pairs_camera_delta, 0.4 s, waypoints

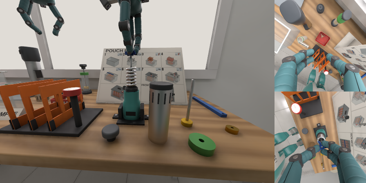R -17 -118 251, 0 97 26, 26 -25 93, 2, tips 0 -9 145, 12 11 147, -12 8 146. L -347 -235 350, 1 96 26, 85 -14 51, 32, tips 0 25 146, 12 -24 147, -12 -24 146. Base. Camera 166, 0 -97 -26

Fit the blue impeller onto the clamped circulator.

R: position x=+0 y=+9 z=+2 grip=-2 thumb thumb_x=+0 thumb_y=+6 thumb_z=-2 index index_x=+0 index_y=-6 index_z=-2 middle middle_x=+0 middle_y=-3 middle_z=-1 | L: grip=+1 thumb thumb_x=+0 thumb_y=+0 thumb_z=-1 index index_x=+0 index_y=-1 index_z=+0 middle middle_x=+0 middle_y=+0 middle_z=+0 | base forward=+0 left=+0 turn_left=+0.0
